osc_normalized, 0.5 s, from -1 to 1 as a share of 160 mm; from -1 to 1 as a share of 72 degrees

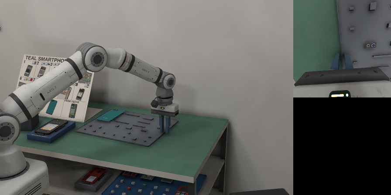R 659 -357 819, 0 0 -100, 4 100 0, 16. Base. Camera -952 -996 1539, 87 39 -31, 41 -91 -1

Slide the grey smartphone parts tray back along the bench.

[-0.001, 0.000, -0.011, 0.000, 0.000, -0.007, 0.72, 0.000, 0.000, 0.000]
